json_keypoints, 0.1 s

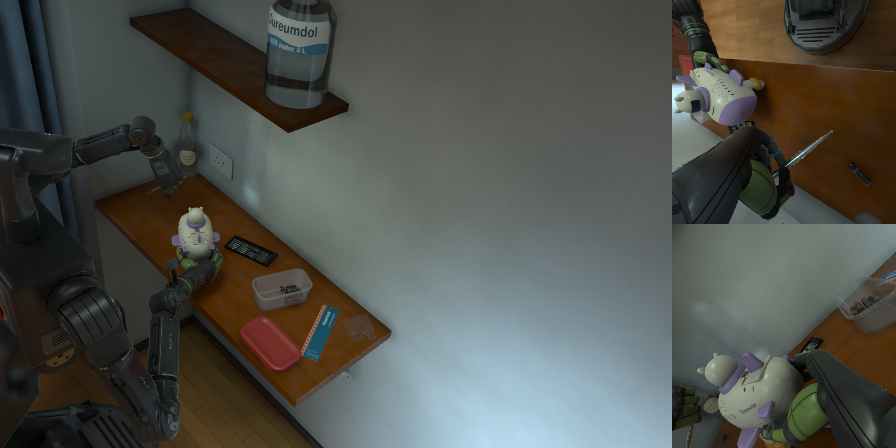R 460 18 80, 45 88 -11, 89 -46 -3, 73, tips 16 3 125, 22 92 126, 4 90 125, -12 85 121, -28 104 102. L 547 264 139, 66 33 -67, 24 76 61, 0, tips 19 -40 106, 19 -56 107, 6 -45 62, -10 -44 55, -23 -42 50. Base. Camera -286 -1063 1271, 61 49 -62, 71 -69 14
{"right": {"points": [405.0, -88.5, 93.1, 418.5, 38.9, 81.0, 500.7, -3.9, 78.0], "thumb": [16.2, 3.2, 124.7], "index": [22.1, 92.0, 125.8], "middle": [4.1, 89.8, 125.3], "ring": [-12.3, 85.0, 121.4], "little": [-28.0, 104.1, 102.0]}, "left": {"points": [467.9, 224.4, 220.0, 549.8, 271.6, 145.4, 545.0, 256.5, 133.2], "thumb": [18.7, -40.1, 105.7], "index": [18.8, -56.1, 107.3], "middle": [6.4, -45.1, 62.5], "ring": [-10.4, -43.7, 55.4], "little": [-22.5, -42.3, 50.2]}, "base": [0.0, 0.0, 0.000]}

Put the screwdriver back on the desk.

{"right": {"points": [405.1, -88.6, 93.0, 425.2, 35.4, 80.9, 494.2, -0.5, 78.4], "thumb": [20.9, 57.2, 111.7], "index": [20.7, 55.0, 120.8], "middle": [4.5, 69.9, 122.3], "little": [-28.1, 104.8, 101.3]}, "left": {"points": [492.7, 236.2, 202.5, 545.7, 278.0, 102.8, 540.4, 260.5, 94.6], "thumb": [22.7, -62.1, 90.7], "index": [26.8, -28.1, 80.3], "middle": [6.3, -45.1, 62.5], "ring": [-10.7, -44.1, 54.6], "little": [-22.2, -42.3, 50.3]}, "base": [0.0, -0.2, 0.000]}
